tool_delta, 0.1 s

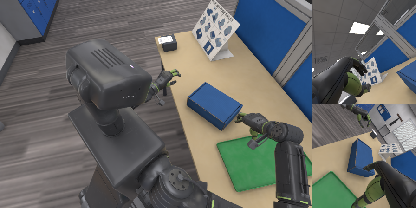R 356 714 349, 13 99 10, -37 -5 93, 96, tips 15 -12 123, 23 101 126, 6 107 125, -10 40 67, -21 39 60. L 68 720 699, 64 54 55, -41 84 -35, 30, tips 15 -25 125, 24 -70 125, 7 -69 125, -10 -40 66, -21 -39 59. Base. Camera 1664, -6 81 58, 100 7 0

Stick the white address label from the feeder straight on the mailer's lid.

R501501500500500500500t500500500i500504498m500500499r500500500l500500500 L499500500500500500501t500500500m500500500r500500500l500500500 B500525491
